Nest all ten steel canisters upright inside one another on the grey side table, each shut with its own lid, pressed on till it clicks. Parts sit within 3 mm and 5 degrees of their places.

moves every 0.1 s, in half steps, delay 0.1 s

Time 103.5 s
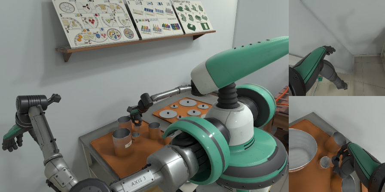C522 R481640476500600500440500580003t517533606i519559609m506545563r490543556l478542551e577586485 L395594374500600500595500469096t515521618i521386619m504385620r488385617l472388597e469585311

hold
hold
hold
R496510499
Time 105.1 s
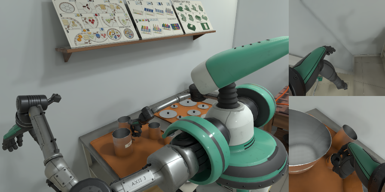C522 R479656474494600501440496580003t517533606i519559609m506545563r490543556l478542551e576593484 L396594374500600500595500469096t515521618i521386619m504385620r488385617l472388597e469585311

Rt502513493i503485490
Rt501505498i501494497
R501498501t500499500i500501500
Rt500498500
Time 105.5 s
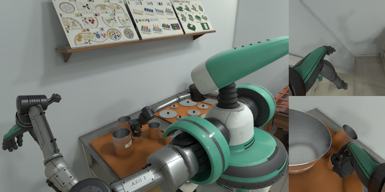C522 R479656474494600501440496580004t517533606i518559609m506545563r490543556l478542551e576593484 L396594374500600500595500469096t515521618i521386619m504385620r488385617l472388597e469585311

R500498500t500497501i500502500
Rt500497501i500502500
R500492500t499495500i499507499m500499502r500499501l500499501
R500466500t500492499i499508499m500499505r500500503
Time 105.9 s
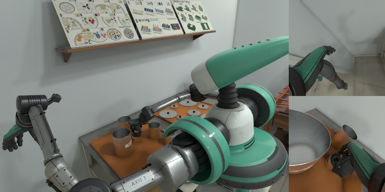C522 R479656474494600501440496580008t517531607i518561609m506545563r490543556l478542551e576593484 L396594374500600500595500469096t515521618i521386619m504385620r488385617l472388597e469585311

R500444500t500495499i499506499m500498507r500498506l501499503
R501456499t501499500m500499507r500499503l501498506
Rm500500506r500498506
Ri500499500l500500503
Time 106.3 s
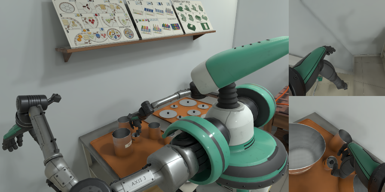C522 R480648474494600501440496580017t517524606i517569608m506543570r490542561l478540555e577589484 L396594374500600500595500469096t515521618i521386619m504385620r488385617l472388597e469585311

Rr500498503l500500502
Rm500500501r500500502
hold
R504484504500502500500l501500501
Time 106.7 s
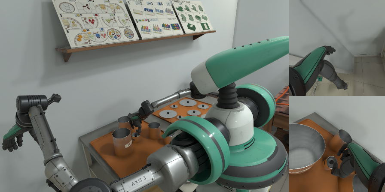C522 R479648474494600501440496580015t518526607i517568608m506544574r490540565l478539559e577589484 L395594374500600500595500469096t515521618i521386619m504385620r488385617l472388597e469585311

R516458512500504500500
R538448530499506499500
R564462548500508497500
R582484562500510497500
